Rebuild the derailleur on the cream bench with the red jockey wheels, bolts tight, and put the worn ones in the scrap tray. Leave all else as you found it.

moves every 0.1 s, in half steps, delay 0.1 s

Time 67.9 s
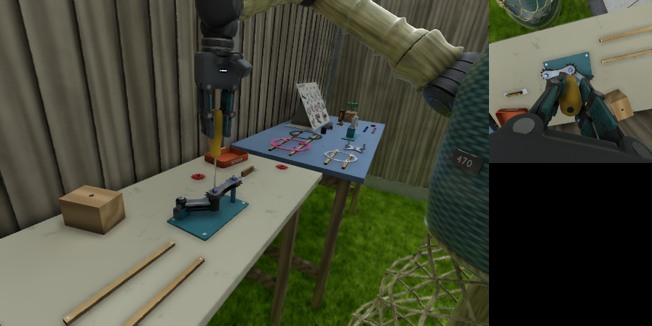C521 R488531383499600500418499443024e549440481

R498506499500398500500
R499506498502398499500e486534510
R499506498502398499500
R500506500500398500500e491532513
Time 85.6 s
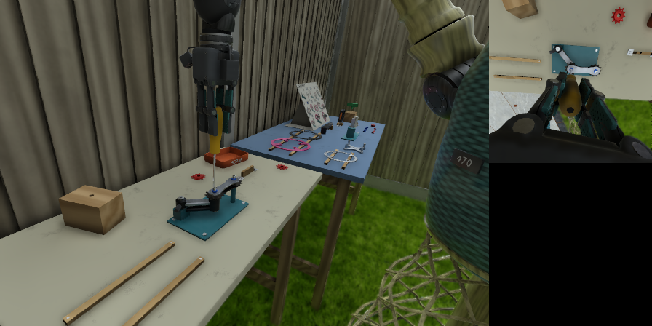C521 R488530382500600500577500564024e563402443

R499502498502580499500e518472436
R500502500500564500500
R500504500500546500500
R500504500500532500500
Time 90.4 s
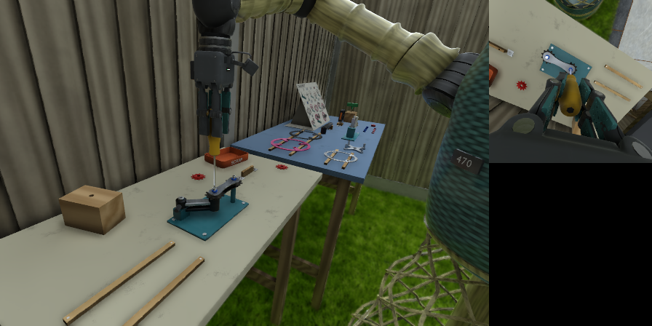C521 R487531383500600499476499403024e546447484

R499504498500398500500
R499504498500412500500e491526505
R501504496502432501500
R501504498502456501500
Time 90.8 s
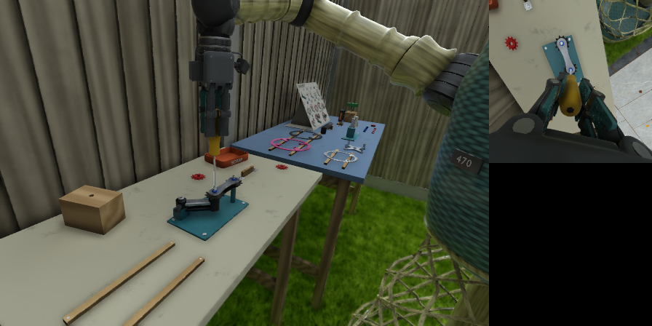C521 R487531382501600499545499410024e544454487

hold
hold
R500504500500500500500
R499500498
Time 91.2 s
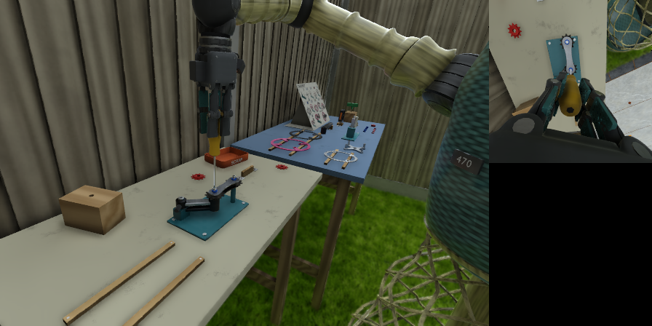C521 R487531382500600499556499417024e544455487

R499494498500504500500
R500492500501516502500
R500496500501534502500e504490499
R501498498501564502500
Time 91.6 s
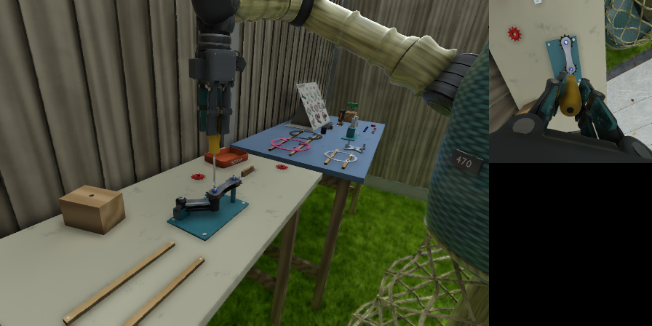C521 R487530382500600500549500413024e544454486

R501500498500588500500e507474489
R501500498500598500500
R499500498500600500500e509468487
R500500500500602500500
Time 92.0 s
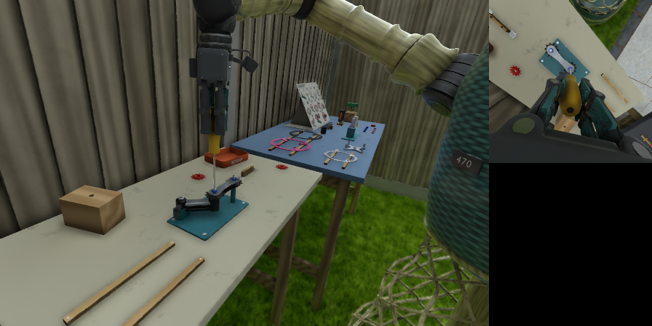C521 R487529382500600500484500401024e546449485

R502502499500602500500e511466486
R502500499500602500500
R501500498500606500500e513462479
R501500498500606500500
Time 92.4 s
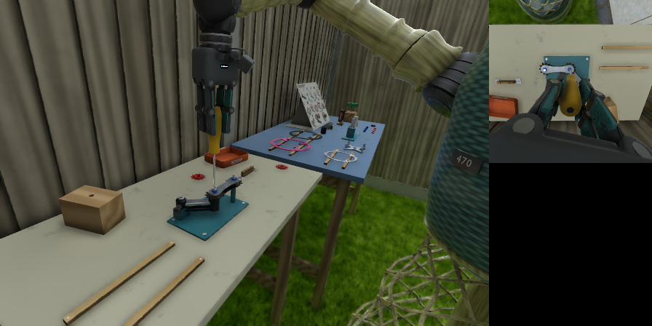C521 R487529382500600500419500442024e548441481

R499500498500606500500e513458475
R500500500500606500500
R502502499502606499500e514456471
R501500498502606499500
